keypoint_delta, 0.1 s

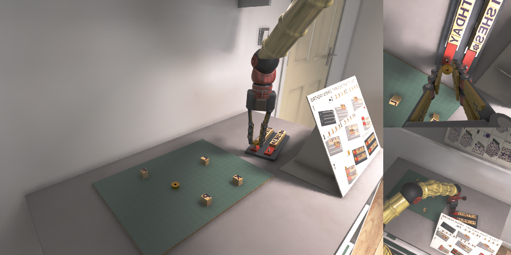R 232 378 747, 0 100 1, 97 0 -24, 22. Base. Camera 445, 0 40 91, 100 1 0

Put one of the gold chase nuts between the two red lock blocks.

R501500502505501499494501501 B500500500
